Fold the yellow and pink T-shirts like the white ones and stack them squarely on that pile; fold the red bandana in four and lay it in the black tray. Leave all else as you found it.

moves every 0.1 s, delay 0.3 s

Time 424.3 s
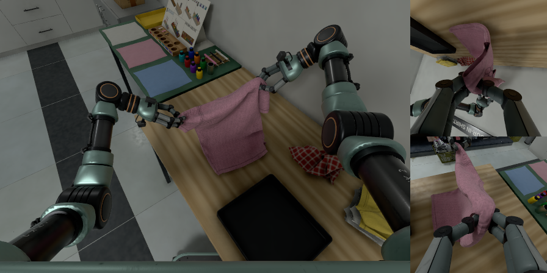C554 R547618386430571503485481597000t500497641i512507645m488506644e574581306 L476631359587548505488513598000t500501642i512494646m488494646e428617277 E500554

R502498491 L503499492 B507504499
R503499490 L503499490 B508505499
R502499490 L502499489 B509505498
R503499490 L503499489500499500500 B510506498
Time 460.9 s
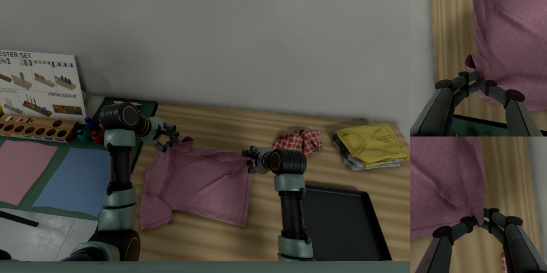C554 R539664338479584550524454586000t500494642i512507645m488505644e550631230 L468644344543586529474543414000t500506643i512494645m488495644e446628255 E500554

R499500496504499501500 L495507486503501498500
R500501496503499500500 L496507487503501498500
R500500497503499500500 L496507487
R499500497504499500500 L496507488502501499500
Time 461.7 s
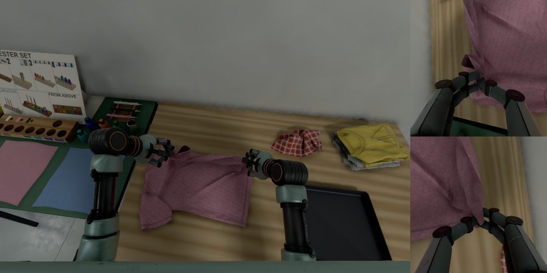C554 R539665336477578558522446581000t500494642i512507645m488505644e550631223 L465650334547581534474550417000t500506643i512494645m488495644e437631240 E500554

R499501497504500500500 L497511490502501498500
R499502497504499500500 L497512490502500498500
R499503497503500500500 L497513490503500498500
R500503496503500500500 L497512490
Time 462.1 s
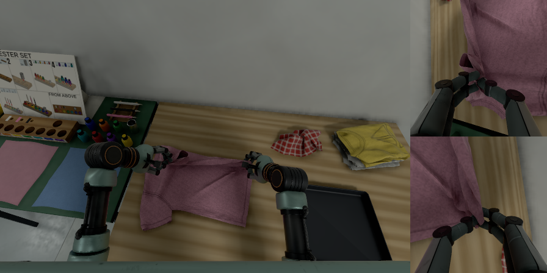C554 R539665335477576561522443579000t500495642i512507645m488505644e550630219 L463654330550579537475554420000t500506643i512494645m488495644e432631232 E500554

R499503496504500500500 L498512491502500499500
R500503496504500500500 L498512493503500498500
R500504497503500500500 L498514493503500498500
R499505496503500500500 L498514494502500498500
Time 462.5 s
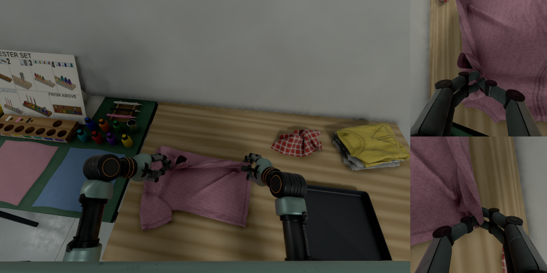C554 R538667334477572565521439576000t500495642i512507645m488505644e550629216 L462660326552576539476557422000t500506643i512494645m488495644e428631225 E500554

R499505496503500500500 L499513495502500498500
R500503497502500500500 L499507497
L500502498
hold
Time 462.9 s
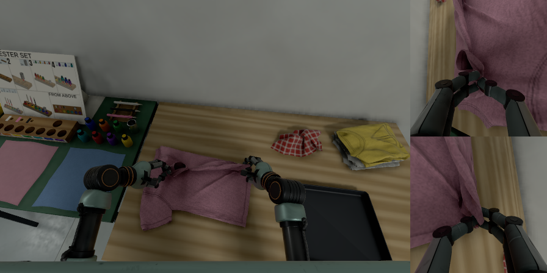C554 R538668333477569568521435573000t500495642i512507645m488505644e549628213 L461666323554573542477560424000t500506643i512494645m488495644e426630220 E500554

hold
hold
hold
hold
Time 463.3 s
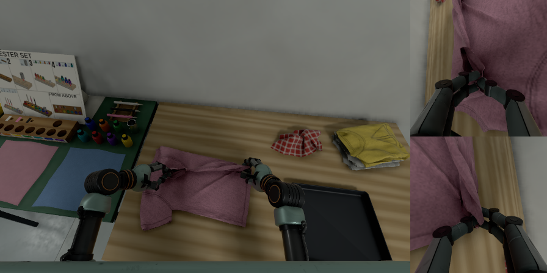C554 R538669332477568570521434572000t500495642i512507645m488505644e549628212 L461668323555572543478562424000t500506643i512494645m488495644e425629219 E500554

R500500500
hold
R500499500 L500500499
hold
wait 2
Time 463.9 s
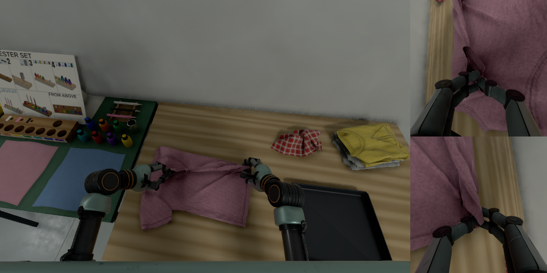C554 R538670332477568570521434572000t500495642i512507645m488505644e549628212 L461668323555572543478562424000t500506643i512494645m488495644e425629219 E500554

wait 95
L500498499
L501493501
L501489503
L502488504
R500499498 L502489504
L502491504
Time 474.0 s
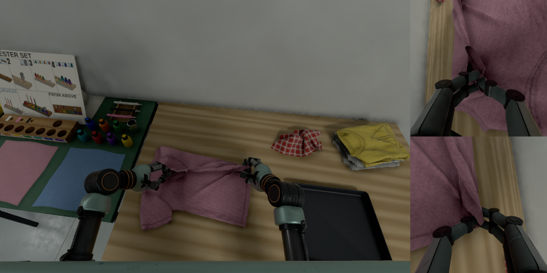C554 R538669332477568570521434572000t500495642i512507645m488505644e549628212 L461667323555572543478562424000t500506643i512494645m488495644e425629219 E500554

L501493503
L501496503
R500500498 L501498503
L502501503
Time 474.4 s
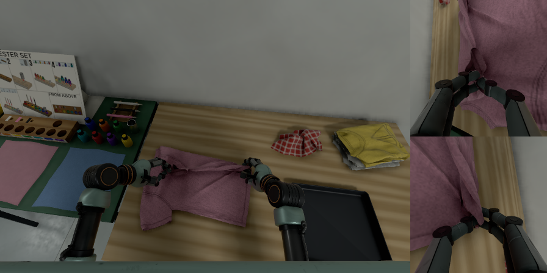C554 R538669332477568570521434572000t500495642i512507645m488505644e549628212 L461663325555572543478562424000t500506643i512494645m488495644e425630221 E500554

L502502503
R500499499 L502504502
L501507502
R500500498 L501510502
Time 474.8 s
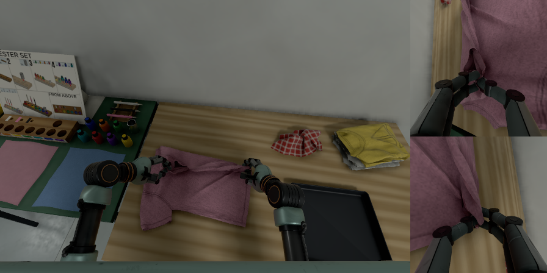C554 R538670332477568570521434572000t500495642i512507645m488505644e549628211 L462662326555572542478561424000t500506643i512494645m488495644e426630223 E500554

L501511502
L501507501
R500499499
hold
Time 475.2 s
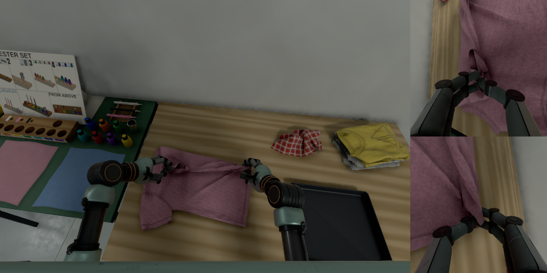C554 R537670331477568570521434572000t500495642i512507645m488505644e549628211 L462665328555572542478561424000t500506643i512494645m488495644e428630224 E500554

L500499499
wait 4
Rt500518490i500484492m500485493 Lt500484491i500514493m500512494
Rt500511495i500490496m500491496 Lt500489495i500510496m500508497
Rt500498501i500501500m500501501 Lt500491496i500508497m500506498
Rt500493503i500505501m500506502 Lt500496498i500504498m500502499
Rt500490503i500507501m500509502 Lt500504501i500496500m500495501
Rt500490502i500507501m500509501 Lt500508502i500493501m500492501
Rt500496500i500504500m500504500 Lt500509503i500493502m500492502
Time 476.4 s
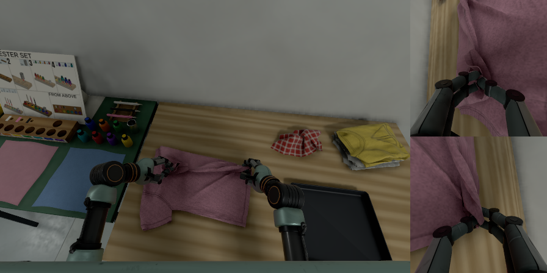C554 R537670331477568570521434572000t500494643i512507646m488506645e549628211 L463667328555572543478562424000t500506643i512494645m488495645e428631224 E500554

Ri500501500 Lt500506502i500495501m500495501
Rt500499500i500502500m500501500 Lt500504501i500496501m500496501
Li500498500m500498500
Rt500497500i500503500m500503500 Lt500503500i500497500m500497500
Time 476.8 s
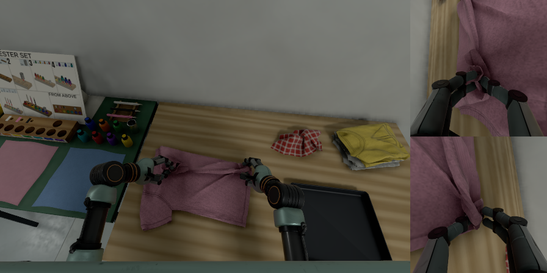C554 R537670331477568570521434572013t500484646i512514647m488514647e549628211 L463667328555572543478562424005t500511644i512489646m488489646e428631224 E500554

Rm500503500
Rt500498500
hold
Rt500497500i500503500m500502500 Lt500502500i500498500m500498500
Rm500502500 Li500498500m500498500
Rt500498500i500502500
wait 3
